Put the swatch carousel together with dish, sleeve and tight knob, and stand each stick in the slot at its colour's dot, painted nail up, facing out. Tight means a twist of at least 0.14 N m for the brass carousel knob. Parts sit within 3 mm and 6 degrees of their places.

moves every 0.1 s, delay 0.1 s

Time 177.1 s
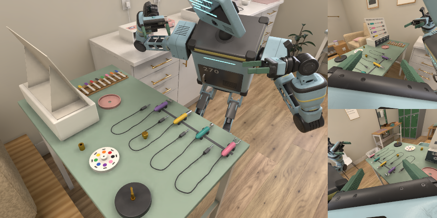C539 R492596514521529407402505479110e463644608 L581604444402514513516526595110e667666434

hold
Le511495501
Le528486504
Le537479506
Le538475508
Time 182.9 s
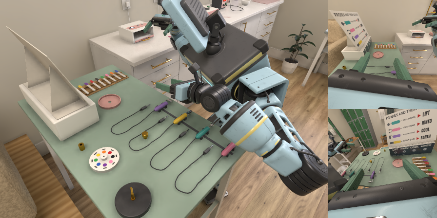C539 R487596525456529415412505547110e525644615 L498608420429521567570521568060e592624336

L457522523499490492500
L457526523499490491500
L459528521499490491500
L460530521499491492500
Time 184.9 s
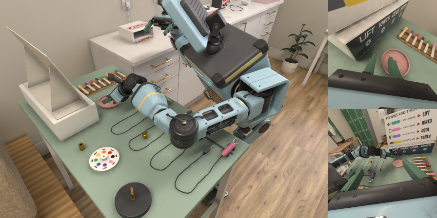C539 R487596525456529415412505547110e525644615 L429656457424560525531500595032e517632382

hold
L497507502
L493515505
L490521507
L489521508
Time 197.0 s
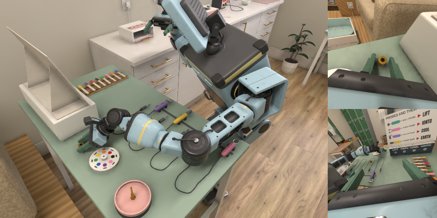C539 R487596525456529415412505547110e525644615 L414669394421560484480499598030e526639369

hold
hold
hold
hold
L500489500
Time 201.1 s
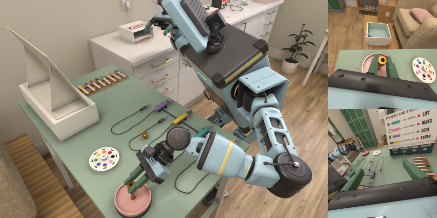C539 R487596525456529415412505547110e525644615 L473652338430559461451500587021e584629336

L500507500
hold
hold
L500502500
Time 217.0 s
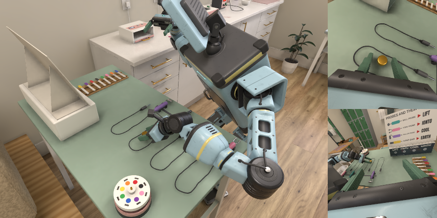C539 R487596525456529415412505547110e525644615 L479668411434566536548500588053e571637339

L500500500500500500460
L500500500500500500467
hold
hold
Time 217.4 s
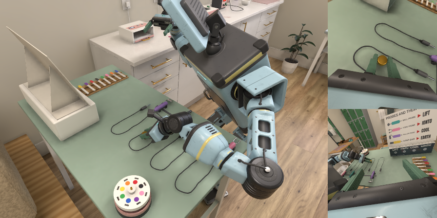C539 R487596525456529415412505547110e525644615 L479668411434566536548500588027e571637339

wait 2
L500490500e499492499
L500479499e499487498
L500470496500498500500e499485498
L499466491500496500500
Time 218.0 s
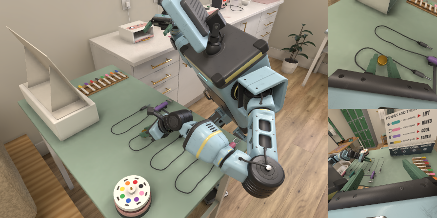C539 R487596525456529415412505547110e525644615 L479663411434566536548500588027e571634339

L498471477500491500500
L496480464500485500500
L495486454500481501500
L495488449500479501500
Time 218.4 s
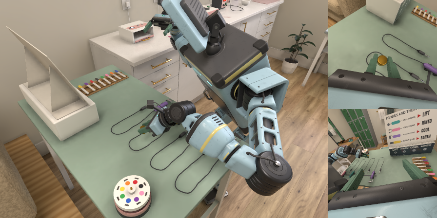C539 R487596525456529415412505547110e525644615 L478652402430566527536500593027e574629338

L495488447500479500500e517492496
L495489447500479500500e512492498
L495489446500478500500e508495499
L496489447500478500500e506497499
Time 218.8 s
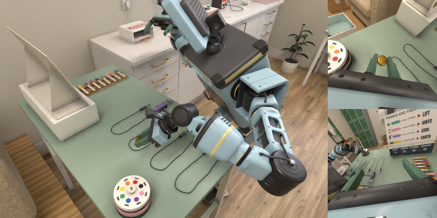C539 R487596525456529415412505547110e525644615 L476647379425566504505500600027e581626336

L496489448500478500500e504495499
L496489448500478500500
L497490449500479500500
L498492452500481500500
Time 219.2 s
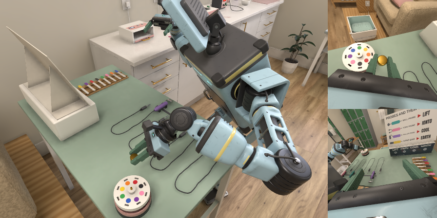C539 R487596525456529415412505547110e525644615 L474642356428566480473500596027e582624336

L498500463500486500500
L498509476499491500500
L499513488
L500510495
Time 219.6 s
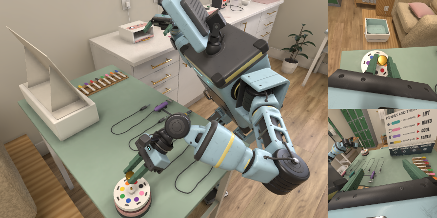C539 R487596525456529415412505547110e525644615 L474642340434566465453500588027e581625336

hold
L500501500
hold
hold
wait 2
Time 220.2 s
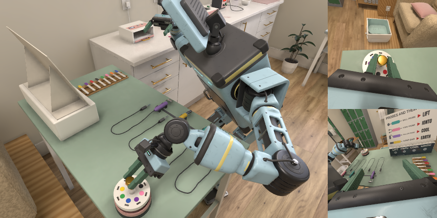C539 R487596525456529415412505547110e525644615 L474645339434566464452500588027e582626336

hold
L501503500500499500500
L501506500
L501508499500499501500
L500507499
L500505500
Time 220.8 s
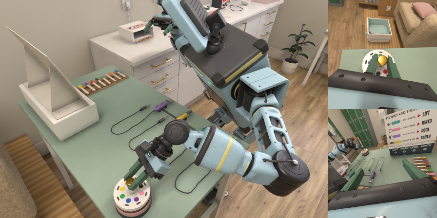C539 R487596525456529415412505547110e525644615 L474647338434566463451500587027e582626336

hold
hold
hold
L500499502501508500500
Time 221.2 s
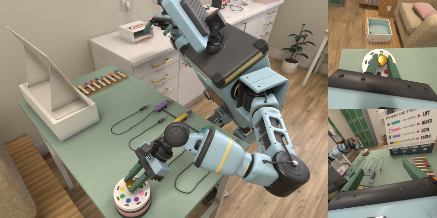C539 R487596525456529415412505547110e525644615 L474648338434565463451500587026e582627336

L500499502500517500500
L500499502500520500500
L500499502500520500500
L500498502500520500500
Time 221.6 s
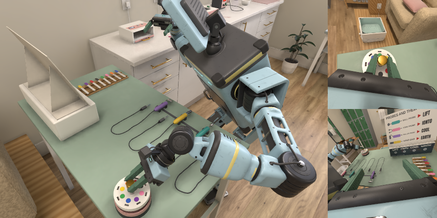C539 R487596525456529415412505547110e525644615 L474648338428566476469500595026e587627336

L500498502500520500500e510495499
L500498502500520500500
L500498502500519501520
L500498502500512501500
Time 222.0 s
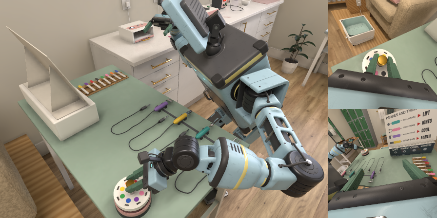C539 R487596525456529415412505547110e525644615 L474648339425566499498500600026e590626336

hold
hold
hold
hold
hold
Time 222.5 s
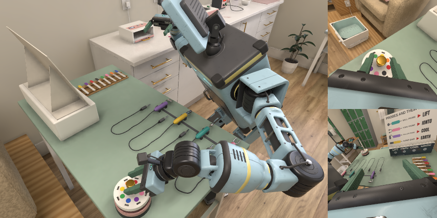C539 R487596525456529415412505547110e525644615 L473648339425566507509500600046e591626336

L501490500500499499500
L501482500502498498500
L500482500507492496500
L500490500513485492500
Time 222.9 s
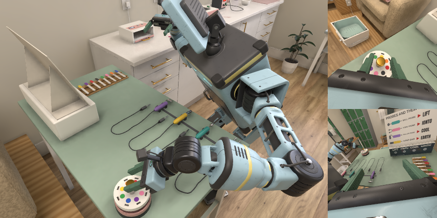C539 R487596525456529415412505547110e525644615 L474643339426567506506497600046e590625336

L500495500520478489500
L500499500524473487500
L500501500525470485500
L500502501524468485500
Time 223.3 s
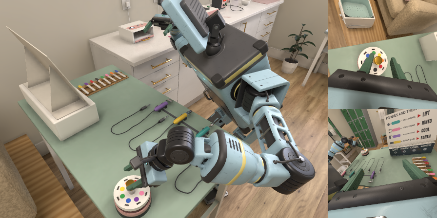C539 R487596525456529415412505547110e525644615 L474641339436577504469469590046e583623336

L500503501522466485500
L501503500520465485500
L501502500519464485500
L501501500518464486500e479490506
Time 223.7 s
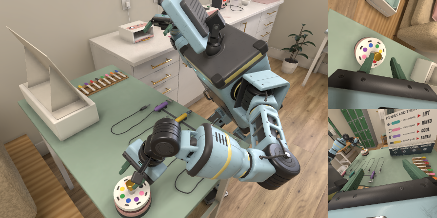C539 R487596525456529415412505547110e525644615 L474642339452588502424458549046e574620338

L500501500516463486500
L501501500514461486500
L501502501512460486500
L501501501511461486500
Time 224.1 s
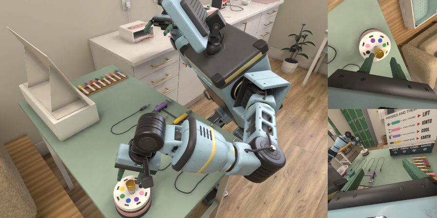C539 R487596525456529415412505547110e525644615 L474643339470595501405470490046e565617340

L501501500508461487500
L501501500505462488500
L501500500503466489500
L500500500502471490500
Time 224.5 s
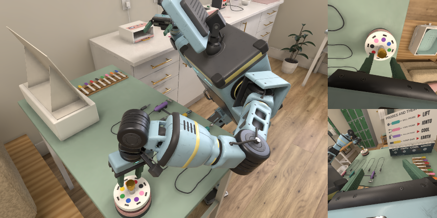C539 R487596525456529415412505547110e525644615 L475643339487599500423490437046e555614344

L500501500502477492500
L500501500501482494500
L501500500501488496500
L501500500500494498500
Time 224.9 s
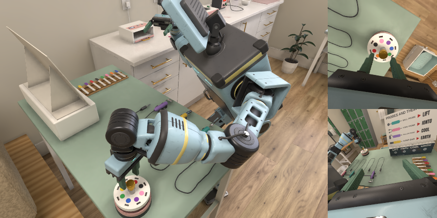C539 R487596525456529415412505547110e525644615 L475643339498600500447499415046e549612348

L500500500500496499500
hold
L500500500500499500500
L500500500500499500500
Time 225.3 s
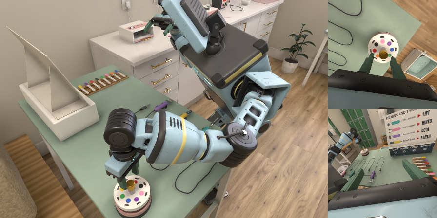C539 R487596525456529415412505547110e525644615 L475643339500600500451500413046e548612349

hold
hold
hold
L500507499
L500514497
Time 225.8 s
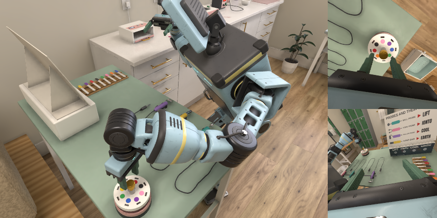C539 R487596525456529415412505547110e525644615 L475643339500600500452500412046e548612349

L500515496
L500511497
L500506499
hold
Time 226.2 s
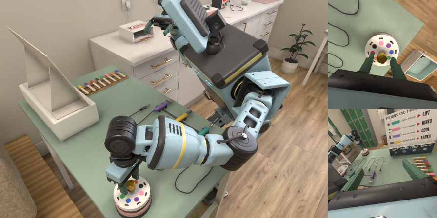C539 R487596525456529415412505547110e525644615 L475649338500600500452500412046e549614348

hold
L500500500501500500460
L500500500501500500460
L500500500500500500460
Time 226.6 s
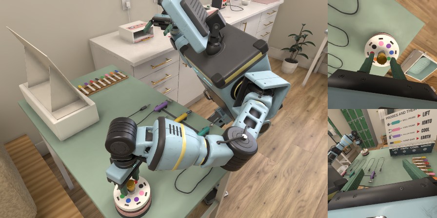C539 R487596525456529415412505547110e525644615 L475649338500600500452500412045e549615348

L500500500499500500469
hold
hold
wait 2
L499500498499521500500e502495500
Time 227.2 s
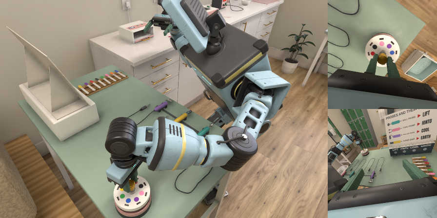C539 R487596525456529415412505547110e525644615 L475649339500600501452501412026e549615348

L499500498499543501500
L499500498499551501500
L499500498499552501500
L499500498499553502500
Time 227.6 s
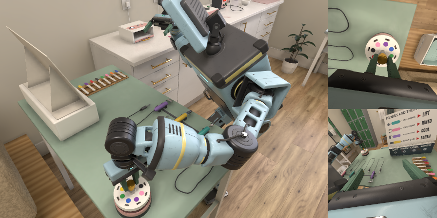C539 R487596525456529415412505547110e525644615 L475649339501600501416501446026e549613348

L499500498499553502500
L499500498499552502500
L498500498499552502500
L498500498500553502500
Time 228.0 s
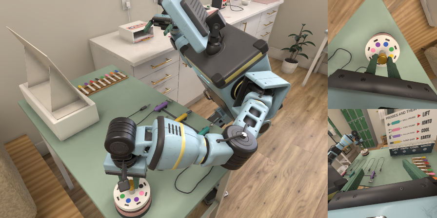C539 R487596525456529415412505547110e525644615 L476649339501600501402501520026e549614348

L498500498500553502500
L498500498500552503500
L498500498500553503500
L498500498500553502500
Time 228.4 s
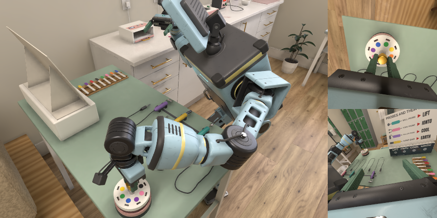C539 R487596525456529415412505547110e525644615 L476649339501600501444500583026e549614348

L498500498500553502500
L498500499500553502500
L498500499500552502500e502497499
L498500499500552502500
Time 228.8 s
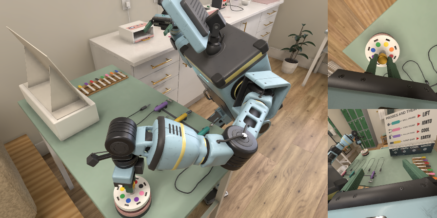C539 R487596525456529415412505547110e525644615 L476649338501600500518500598026e549614348

L498500499500553502500
L498500499500553502500
L498500499500552501500
L498500499499553501500
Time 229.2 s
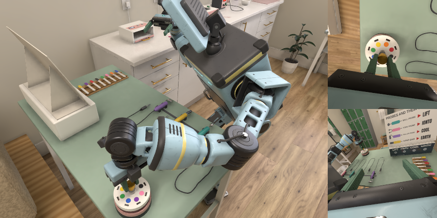C539 R487596525456529415412505547110e525644615 L476649338501600501581499558026e549613348

L498500499499553502500
L498500499500553502500
L498500499500553502500
L499500499500552502500
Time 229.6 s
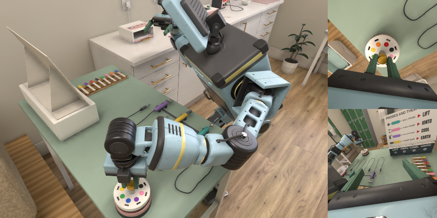C539 R487596525456529415412505547110e525644615 L475649338501600501599499484026e549614348

L499500499500549502500
L499500499500531502500
L499500499500512501500
hold
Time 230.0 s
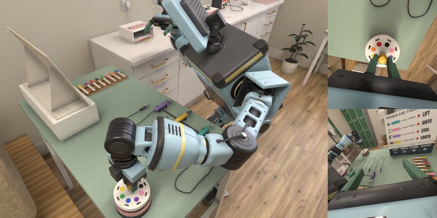C539 R487596525456529415412505547110e525644615 L475649338501600501570500428026e549614348

hold
L499500499500500501515
L499500499500500501511
hold
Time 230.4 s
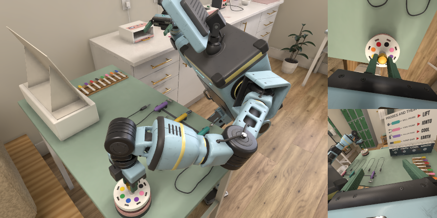C539 R487596525456529415412505547110e525644615 L475649338501600501569500427034e549614348

hold
L500500501500497500500
L500500500500479500500e501497499
L500500500500459499500
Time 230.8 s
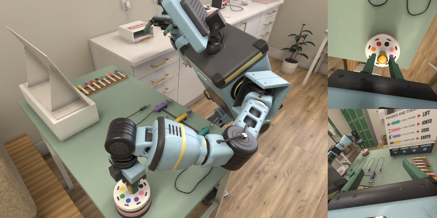C539 R487596525456529415412505547110e525644615 L475649338500600501570500428037e549614348

L500499500500450499500
L500500500500448499500
L500500500500448500500
L500500500500448500500
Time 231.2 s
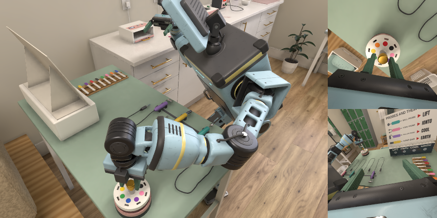C539 R487596525456529415412505547110e525644615 L475649338501600500599499488037e549613348

L500500500500448499500
L500500500501448499500
L500500500501448500500
L500500500500449500500
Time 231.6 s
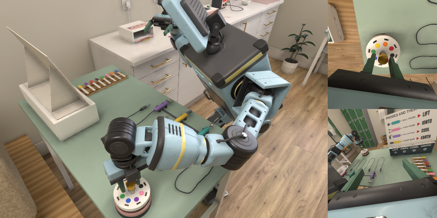C539 R487596525456529415412505547110e525644615 L475649338500600500579499561037e549614348

L500500500500448499500
L500500500500448499500e500497500
L500500500500448499500
L500500500500448499500
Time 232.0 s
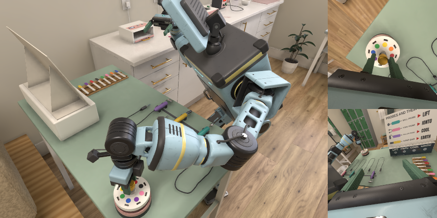C539 R487596525456529415412505547110e525644615 L475649338500600500515500599037e549614348

L500500500501448499500
L500500500501448500500
L500500500500449500500
L500500500500448499500
